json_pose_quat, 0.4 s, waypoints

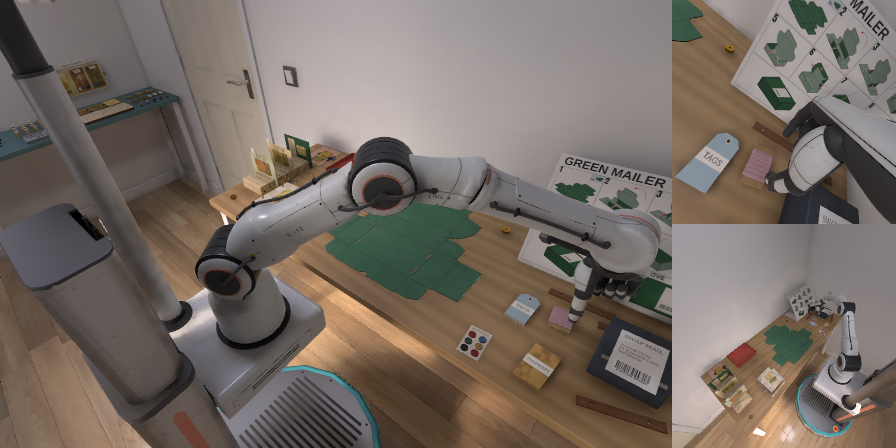R 572 -548 46, -9 1 -100, 100 -3 -9, 52, tips 21 16 177, 21 116 178, 9 62 106, -14 57 94, -31 56 84. Base. Camera -173 -557 749, 55 58 -60, 67 -74 -10
{"arm": {"position": [0.572, -0.548, 0.046], "rotation": [0.035, -0.716, -0.697, 0.031], "gripper": 0.052, "thumb": [0.021, 0.016, 0.177], "index": [0.021, 0.116, 0.178], "middle": [0.009, 0.062, 0.106], "ring": [-0.014, 0.057, 0.094], "little": [-0.031, 0.056, 0.084]}, "base": [0.000, 0.000, 0.000]}

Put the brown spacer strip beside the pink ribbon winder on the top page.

{"arm": {"position": [0.587, -0.561, 0.040], "rotation": [0.010, -0.713, -0.701, 0.011], "gripper": 0.030, "thumb": [0.022, 0.028, 0.161], "index": [0.023, 0.096, 0.157], "little": [-0.030, 0.056, 0.084]}}
